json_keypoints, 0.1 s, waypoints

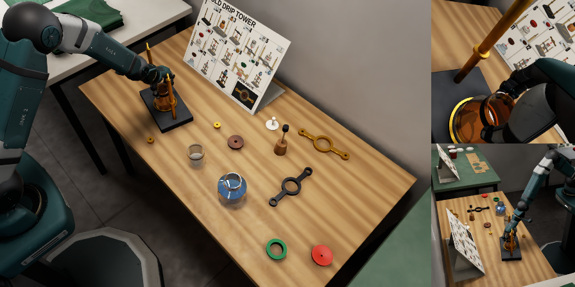R 623 186 99, 1 1 -100, 96 28 1, 44, tips 15 16 124, 24 74 125, 6 75 125. Base. Camera 185 -549 966, 39 41 -82, 72 -69 0
{"arm": {"points": [622.6, 185.0, 218.9, 592.7, 177.5, 98.6, 653.8, 195.1, 99.1], "thumb": [15.3, 16.3, 124.1], "index": [23.7, 74.4, 125.3], "middle": [5.6, 75.3, 125.1]}, "base": [0.0, 0.0, 0.000]}

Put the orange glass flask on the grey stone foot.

{"arm": {"points": [622.4, 185.2, 219.4, 599.6, 179.4, 99.2, 646.8, 193.0, 99.7], "thumb": [15.3, 19.2, 123.6], "index": [23.7, 73.4, 124.8], "middle": [5.7, 73.8, 124.6]}}
